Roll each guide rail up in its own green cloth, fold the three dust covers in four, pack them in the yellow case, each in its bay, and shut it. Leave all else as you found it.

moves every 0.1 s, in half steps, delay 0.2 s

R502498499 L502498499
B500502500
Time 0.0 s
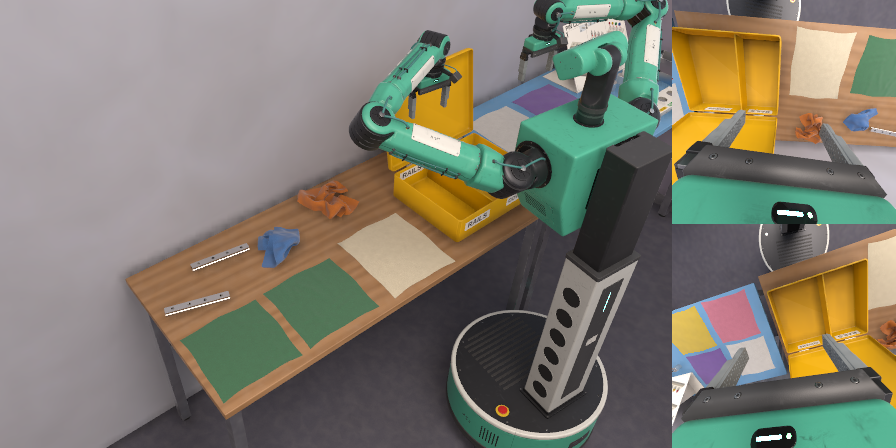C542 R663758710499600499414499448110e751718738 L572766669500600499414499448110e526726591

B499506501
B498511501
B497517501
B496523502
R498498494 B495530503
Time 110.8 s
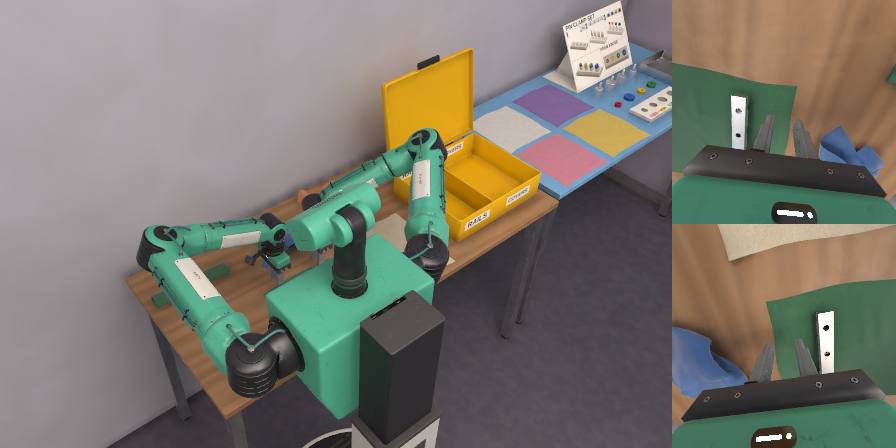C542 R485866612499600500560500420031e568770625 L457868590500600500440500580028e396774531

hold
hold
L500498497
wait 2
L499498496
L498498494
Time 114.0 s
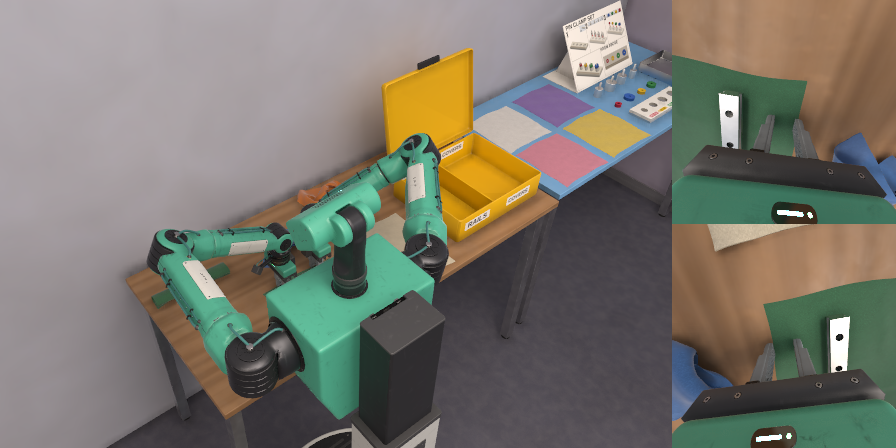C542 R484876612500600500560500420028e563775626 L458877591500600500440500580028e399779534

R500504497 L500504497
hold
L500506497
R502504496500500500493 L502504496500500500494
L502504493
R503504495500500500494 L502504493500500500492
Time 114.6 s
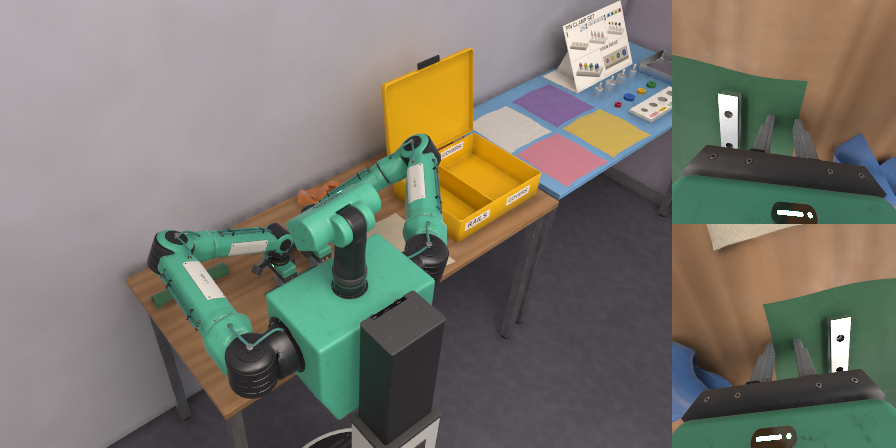C542 R484876612500600500560500420028e563775626 L458878591500600500440500580028e399780534

R503504495 L502504493
R505504493500500500496 L502504493499500498497
R505504493 L503504492
R503502495499500498496 L503504492500500500495
R505504493 L503504492
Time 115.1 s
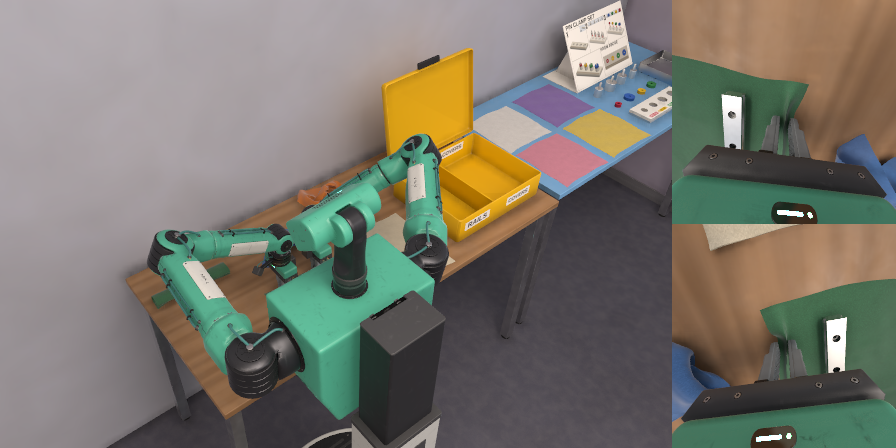C542 R485876611499600500560501420013e564775626 L459878590500600500440500580014e398780534

R505504493502500499497 L503504492500500500497
R505504493 L503504492
R503504495500500500500 L502504493
R505502493 L503504492
R505504493
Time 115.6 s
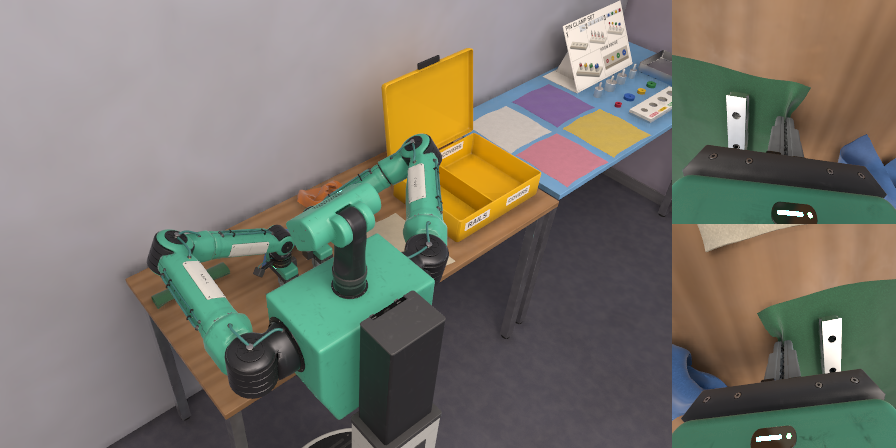C542 R486876610500600500560500420003e564775626 L459878589500600500440500580002e398779534

R503504495500500500495
hold
hold
hold
hold
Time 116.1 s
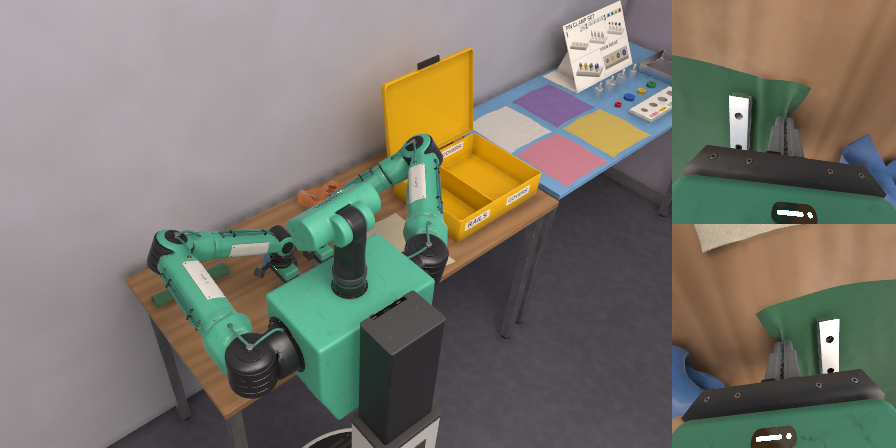C542 R486876610499600500560501420002e565775626 L460878589500600500440500580002e398779534

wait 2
R505498496503500500500 L500498494501500502500
R505492496504500502500e510510499 L502492493505500503500
R505486496505500503500e517516498 L502486493507500505500
R505482493505500503500e517512498 L503484492505500503500
R505482493507500505500 L503482492505500503500
R506484492507500505500 L502484490507500505500
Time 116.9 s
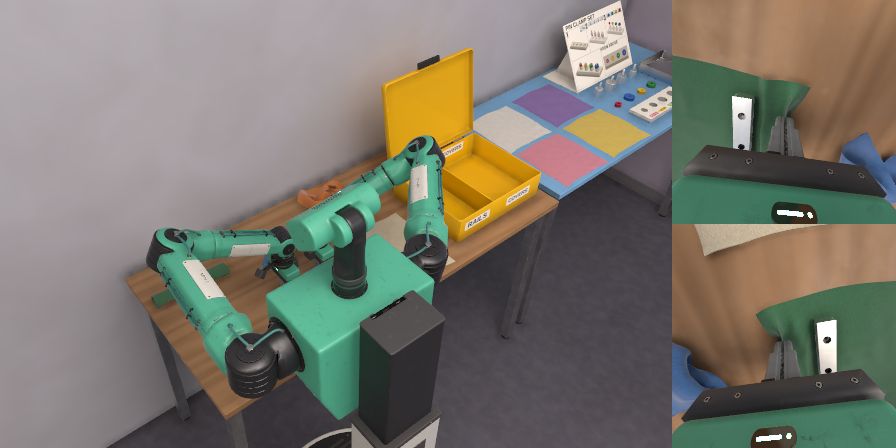C542 R487875609498600503560504420002e569777626 L460876588497600503440496580002e398777533

R506484492511500506500 L504484489509500508500
R508482491514500509500 L506482489512500511500
R509480489514500509500 L507480486513500512500
R509480486514500509500 L508480485515500511500e517468507
R509484486515500511500 L508484485515500511500
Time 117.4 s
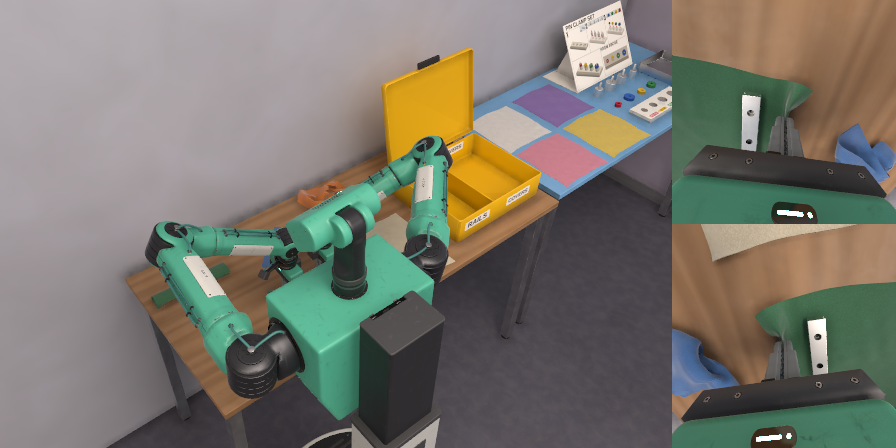C542 R489870607490599514559517421002e574776625 L462871586490598514441483579002e400770534

R509486486515500511500 L507486483515500511500
R508490485516500512500 L510490484515500511500
R510490484518500511500 L508490485513500512500
R512492484518500511500 L508492482515500514500
R511494485516500512500 L510494481516500512500
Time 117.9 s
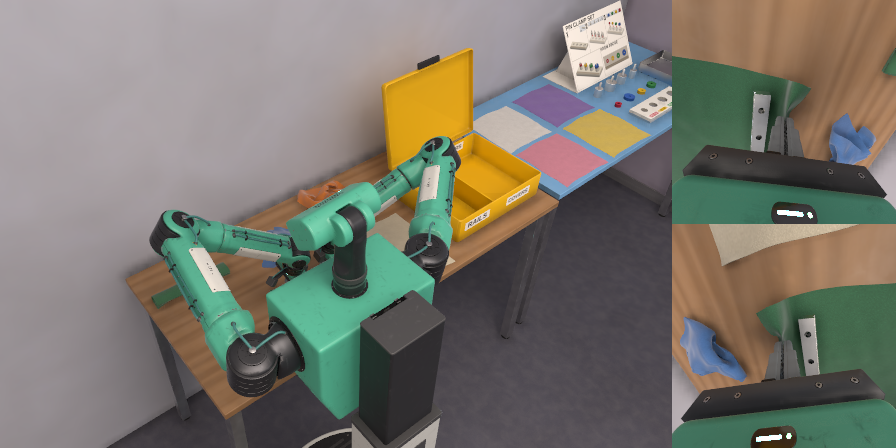C542 R491867604480594526557533424002e579777624 L464868582481594527443467576002e405764536

R512494484515500511500 L511494482515500511500
R514496482515500511500 L511494482515500511500e534492515
R513498481516500512500e513534497 L511498479518500514500e537498518
R513502481519500513500e514548495 L511502479518500514500e526522517
R513506481520500514500e512548495 L511506479518498514500e515546517
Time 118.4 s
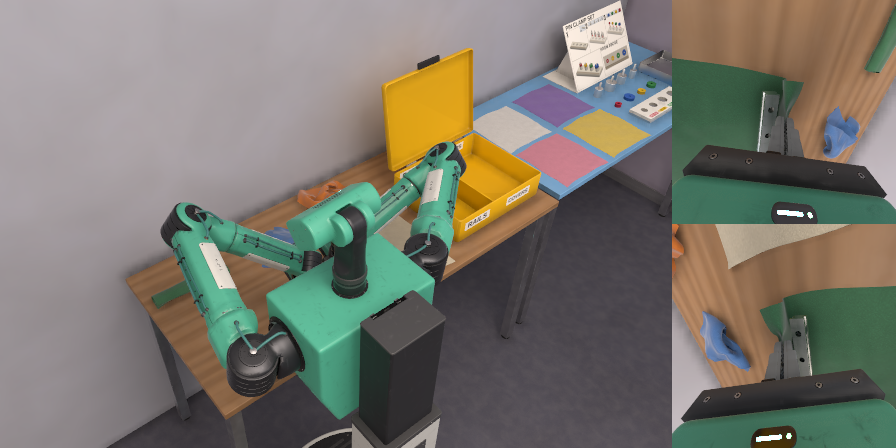C542 R494865600470587540552550431002e583783623 L467866578471586541448450569002e413762540

R508510485518500514500 L510508481518498514500e515554517
R503508492 L508510482515500511500e511552512
R502502496504500502500 L508510485509500508500e511540509
L505506490e511522506
Le504508502
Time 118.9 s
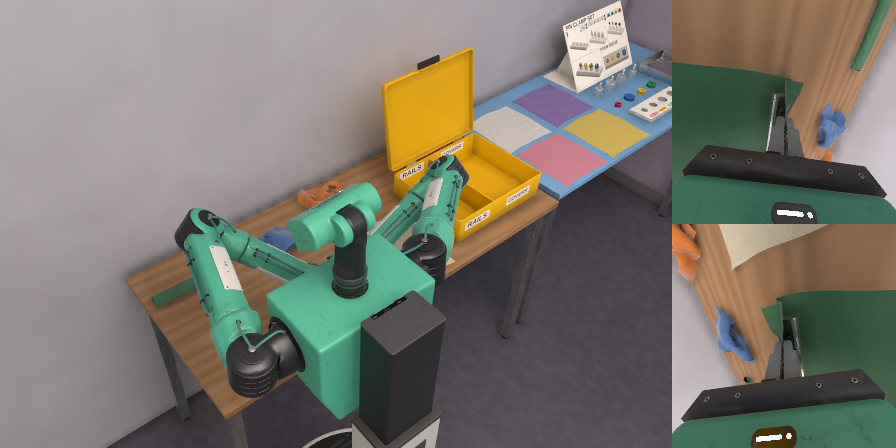C542 R497867597462578550547563438002e585791623 L471868574461575553455434560002e417774543

hold
L497500497
L497498497501500502500
hold
hold
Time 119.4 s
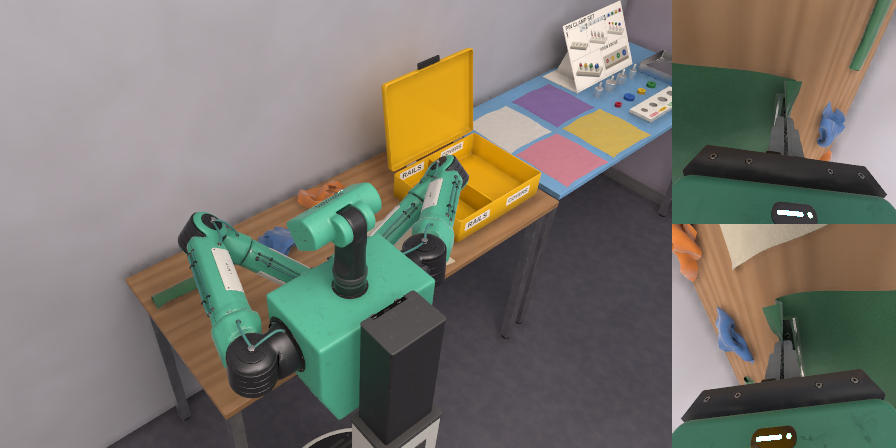C542 R497867597462577551547564439002e584791623 L471869574460574554455433559002e418774544

hold
hold
R506502492493502495500 L500500494489500494500
R511506485485502489500 L503502492480500486500
R510506484482500486500 L502502490478498484500
R509504486484500485510 L502502490478498484507
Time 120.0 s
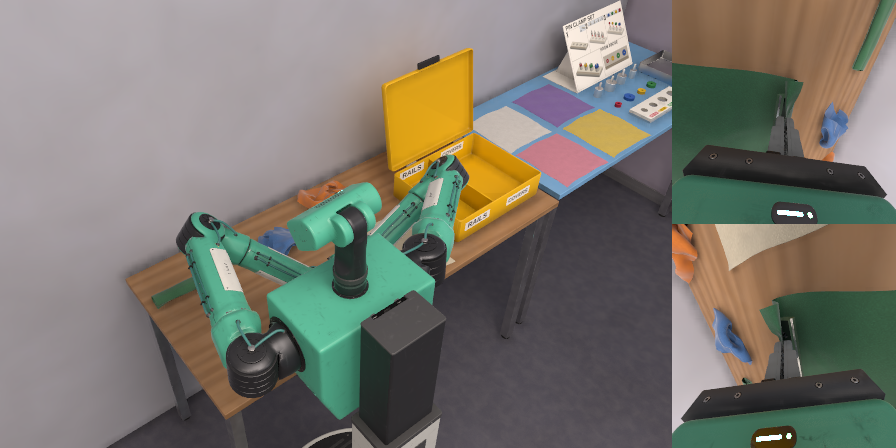C542 R498868595465581547549558435002e585790623 L472869573464580549452439564002e414774542

R509504489481502485507 L503502492478500484500
R506504489480500483511 L503502492477500483507
R505502490480500483500 L505502490478500482500
R505500490478500484514 L508502491480500483512
R508500488477500483500 L508500488478500484500e478508487
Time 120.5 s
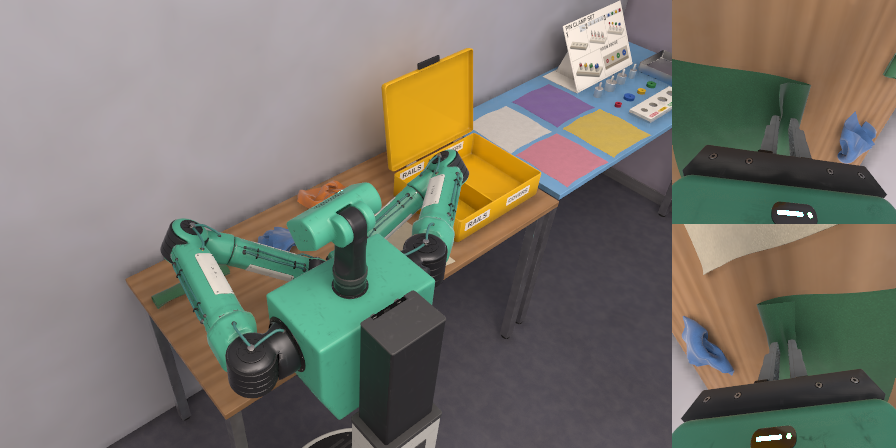C542 R500870593478593531556538426015e584785623 L473871571477593530444462574015e405776538

R509498486478500482512 L509498486477500483513e478504487
R508498485480500483500 L508498485480500483500e481512487
R508496485480500486508 L508496485481500485507
R508486488484500488500 L508488488484500488500
R506476492488500489507e496476501 L506478492486500491508
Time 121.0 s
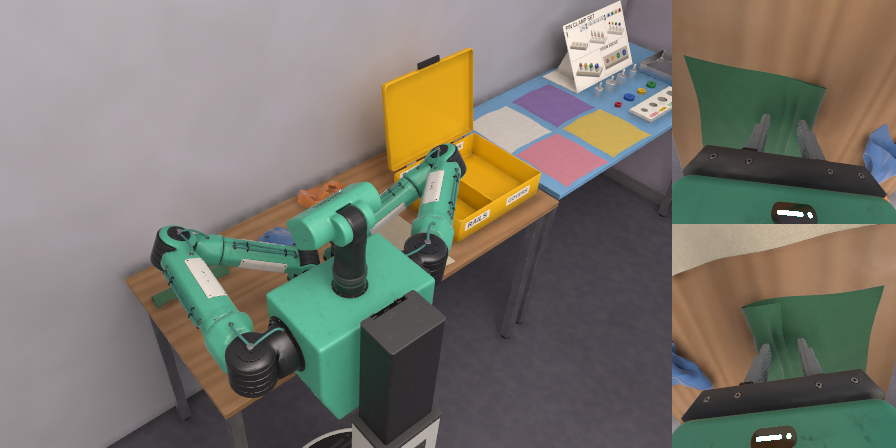C542 R502870589493599510560513421048e582781623 L475871568492599510440487579047e399778534

R503478495489502491500 L505476493489500491500
R502480496491500492500 L500478494491500492500
R499486498493500495500 L499488498
R495494504499500498503 L495496504499500498500
R492498509500500500500 L492498509
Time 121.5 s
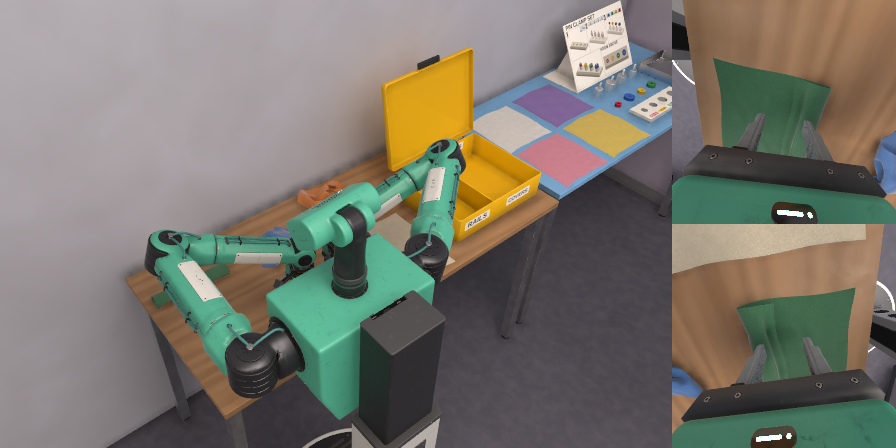C542 R503864588500600500560500420055e582777623 L476866567499600500440499580055e396778532

R486498515 L486498515500500500504
R482500519 L482500519
R479500524 L479500524
R477500528 L475500530
R477500528500500500503 L477500528e499498498
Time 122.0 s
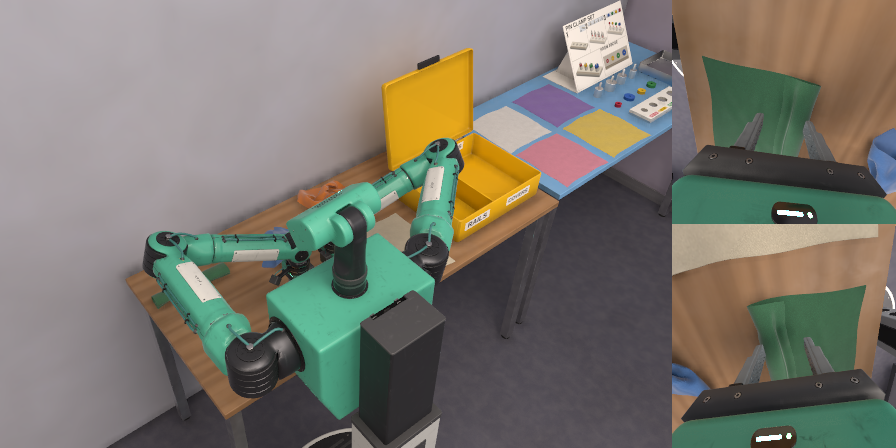C542 R499865594500600500560500420058e580777624 L472866572499600500440500580059e395779531

R486500518 L486500518
R495498504 L495498504
hold
hold
hold
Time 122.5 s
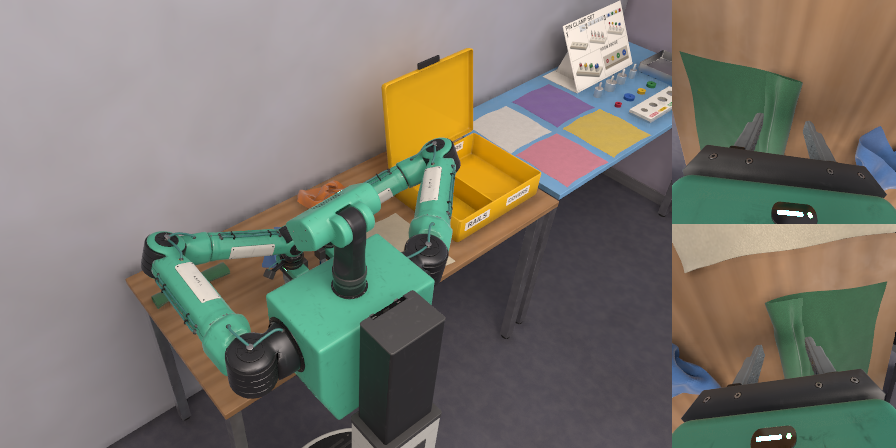C542 R496865598500600500560500420061e578777624 L469866576499600500440500580059e395779531

hold
R500506497e490498501 L502508496500500500497
R502514496 L503516495
R502516496503498500500 L503520495
R500514497 L502520496500500497496
R499506496500500500500 L500520497
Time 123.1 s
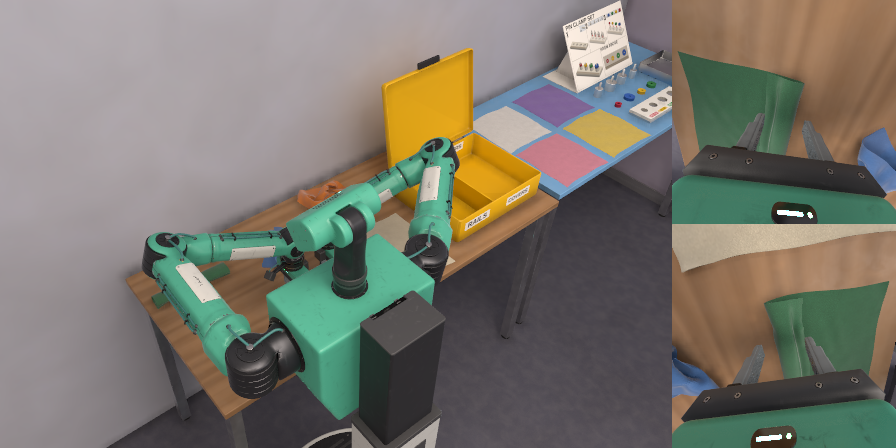C542 R496867598500600500560500420061e577777625 L469869576499600500440500580056e395781531

L500520497
R500498497 L500522497
L500520497501500502473
L499512498
L499502498
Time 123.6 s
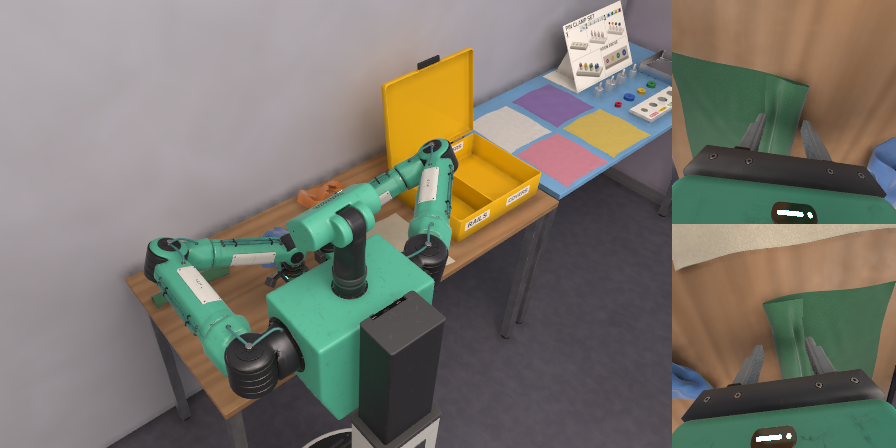C542 R496869598500600500560500420061e577778625 L469875576500600500440500580042e396785532

hold
L499500498500500500490
L497500500500500500490
L499502498500500500490
L499502498500500500490
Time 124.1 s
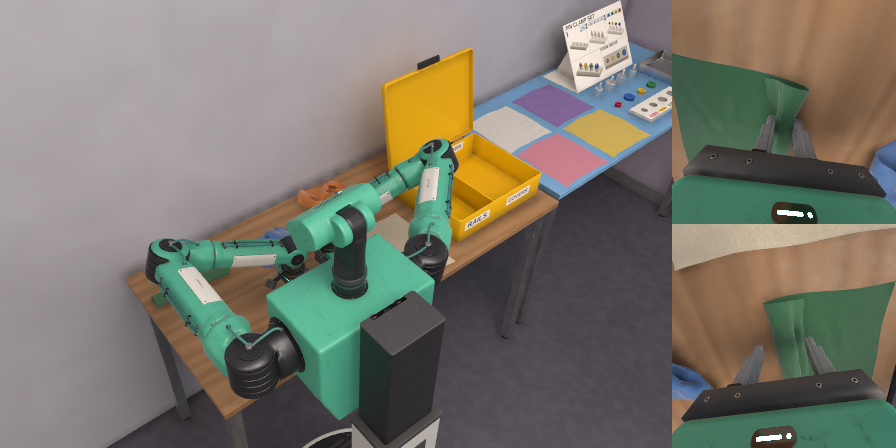C542 R496869598500600500560500420061e577778625 L469876576500600500440500580025e396785532

L499500498500500500490
hold
hold
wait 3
R499500498492500494497 L500500497512500508500
R500500500482500486495 L499498496523498517500
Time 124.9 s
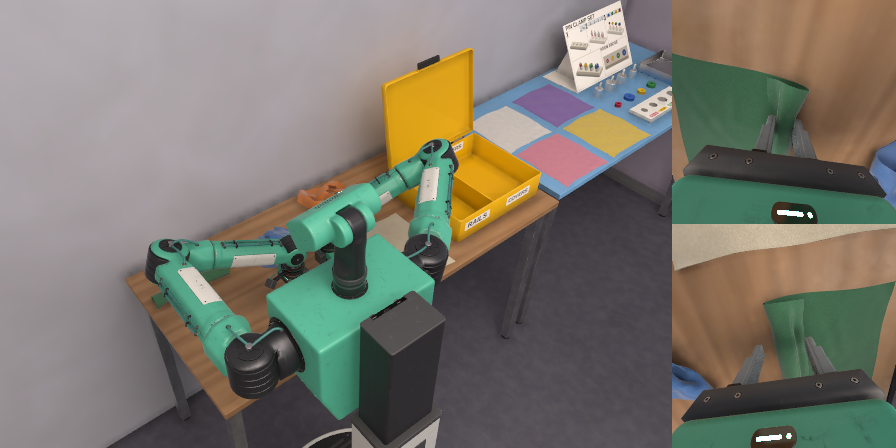C542 R496869598500600500560500420061e577778625 L469876576500600500440500580025e396785532

R500498500478500484500 L499498496526498520500
R499496498478500484500 L500498497526500520500e527474519
R497496497478500484500 L502498496526500520500
R499498498480500483500 L499500496526500520500
R499500498480500483500 L499500496526500520500
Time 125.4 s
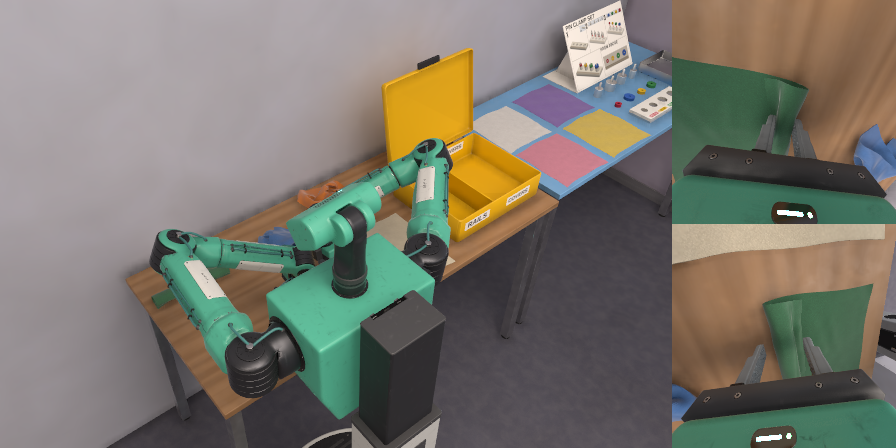C542 R496868598514597481559476423056e571778626 L469875576483596523442472577025e401779536

R499498498480500483500 L500500494526500520500
R500498497480500483500 L500498494526498520500
R502500499480500486497 L499498496526498520500
R500502497480500486500 L500498497524500519500e530520516
R503504495480500483495 L500496497524500519500e521538511
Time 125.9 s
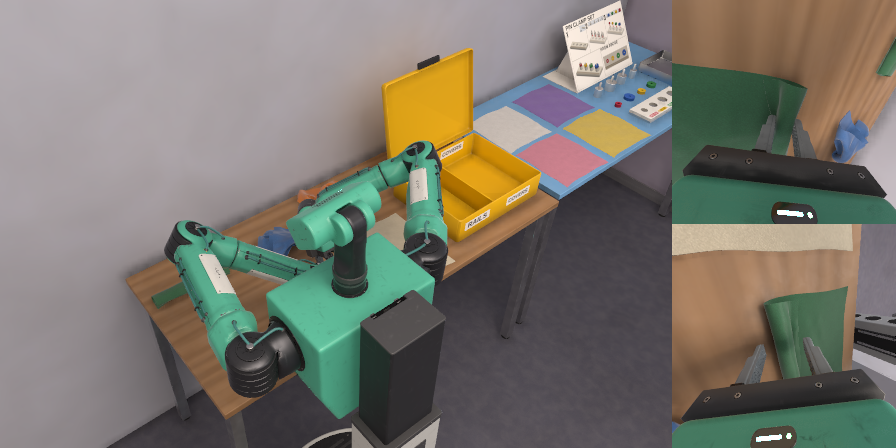C542 R496869598528588462553452430056e564782627 L470874575466583545450444566025e411778541

R503504492480500483500e467514502 L500496497526500520500e522548510
R503502492481500485494 L500496497524500519500e518546508
R505504490489500491500 L500496497516498510500
R508508488497500497492
R508508491
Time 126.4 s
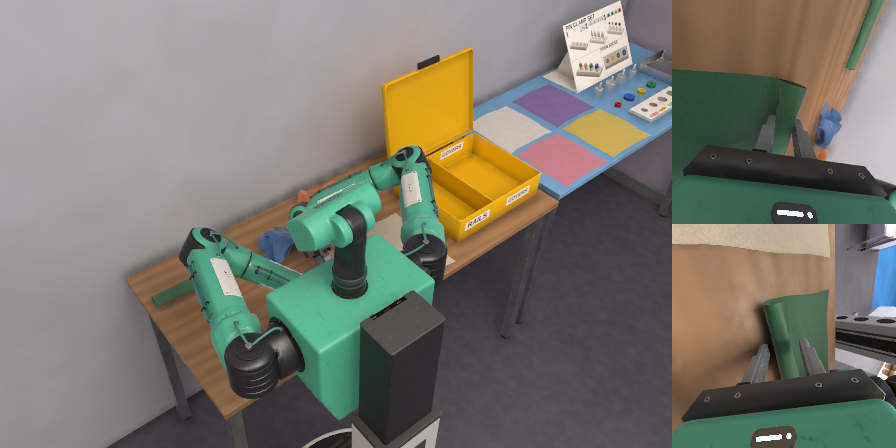C542 R497870597539576448546435440045e558786627 L470873575455566560460425553025e416788544

R506508492500500500489
hold
R499500498
R499498498500500500474
hold
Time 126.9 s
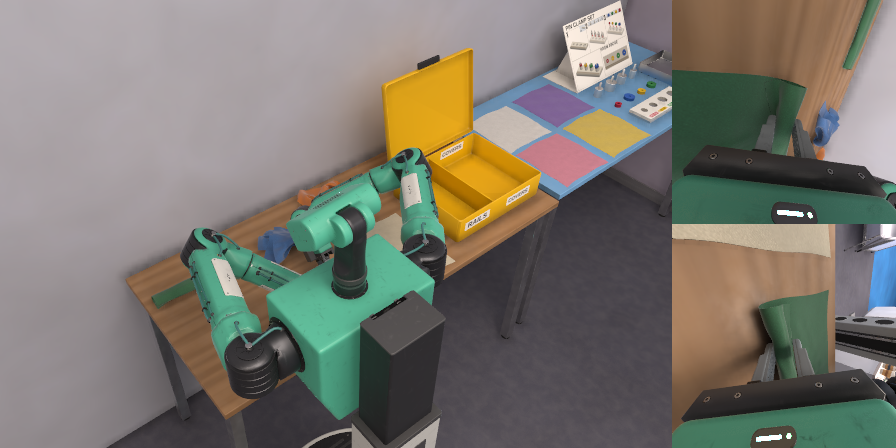C542 R498872596539576448546434440020e558787627 L470873575454566560461425553025e417788544

R500498497
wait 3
R494498502 L494498505
R489498509 L488498513
R488498513 L485498516
R488498513 L486498515503500500500
